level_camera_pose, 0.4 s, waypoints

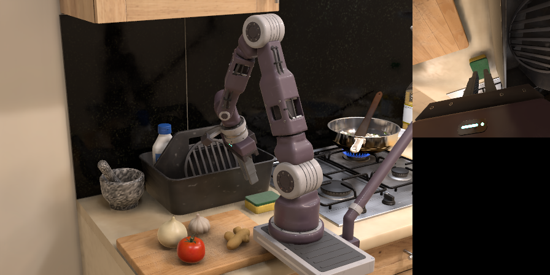R 116 596 1492, 29 92 27, -45 -12 89, 16. Camera 1602, 0 31 95, 100 2 0
R529649623529592527455488589016

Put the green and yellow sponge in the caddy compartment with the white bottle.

R530654622532590530456486589016
